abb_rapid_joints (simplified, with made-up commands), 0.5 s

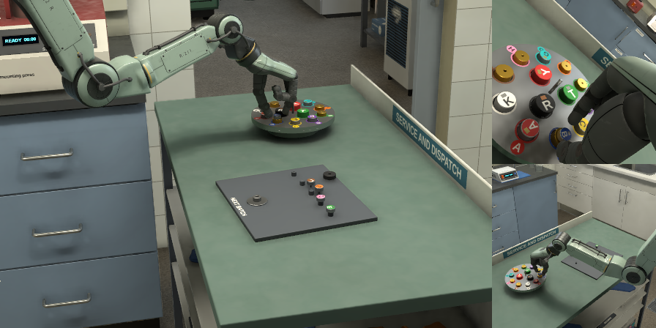R joints -16 17 90 -9 -67 14, 684 165 960, 5 1 -100, 100 5 5, 13, tips 19 34 148, 21 79 150, 8 52 82, -13 49 75. Torso joints 788. Base. Camera 75 -1654 1640, 25 88 -39, 96 -29 -3
MoveAbsJ [-16.4,16.5,89.6,-9.4,-67.1,14.3], v10, fine, tool0;
g_MoveTo 12.6;
Set_thumb [19.2,33.9,148.0];
Set_index [20.7,78.6,150.1];
Set_middle [8.3,52.5,82.1];
Set_ring [-13.2,48.9,75.5];
Set_torso [788.5];
Set_base [0.0,0.0,0.0];

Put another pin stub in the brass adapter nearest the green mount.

MoveAbsJ [-6.4,13.6,97.5,-2.9,-71.0,4.4], v200, fine, tool0;
g_MoveTo 13.9;
Set_thumb [19.3,32.6,148.9];
Set_index [20.7,78.2,149.9];
Set_middle [7.4,52.8,89.6];
Set_ring [-13.2,48.5,79.4];
